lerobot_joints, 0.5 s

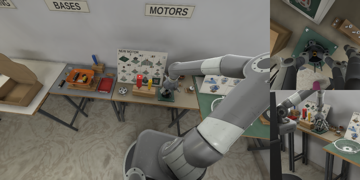R joints 38 49 53 115 136 -55 -60, 550 33 45, 2 -3 -100, 58 -81 4, 12, tips 0 -20 175, 30 100 173, 0 15 178, -30 106 172. Torso joints 752. Base. Camera 9 175 808, 54 14 -83, 26 -97 0
{"j1.pos": 37.9, "j2.pos": 48.7, "j3.pos": 53.2, "j4.pos": 115.0, "j5.pos": 135.9, "j6.pos": -55.1, "j7.pos": -60.1, "grip.pos": 8, "thumb_x.pos": 0.0, "thumb_y.pos": -19.5, "thumb_z.pos": 175.3, "index_x.pos": 30.3, "index_y.pos": 100.4, "index_z.pos": 173.2, "middle_x.pos": 0.0, "middle_y.pos": 15.4, "middle_z.pos": 178.0, "ring_x.pos": -30.3, "ring_y.pos": 105.6, "ring_z.pos": 171.8, "t1.pos": 751.5, "forward.pos": 0.0, "left.pos": 0.0, "turn_left.pos": 0.0}

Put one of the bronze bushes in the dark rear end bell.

{"j1.pos": 38.2, "j2.pos": 48.2, "j3.pos": 53.7, "j4.pos": 115.0, "j5.pos": 136.6, "j6.pos": -55.5, "j7.pos": -60.4, "grip.pos": 9, "thumb_x.pos": 0.0, "thumb_y.pos": -20.5, "thumb_z.pos": 175.3, "index_x.pos": 30.3, "index_y.pos": 100.1, "index_z.pos": 173.3, "middle_x.pos": 0.0, "middle_y.pos": 16.6, "middle_z.pos": 178.2, "ring_x.pos": -30.3, "ring_y.pos": 106.6, "ring_z.pos": 171.8, "t1.pos": 751.6, "forward.pos": 0.0, "left.pos": 0.0, "turn_left.pos": 0.0}
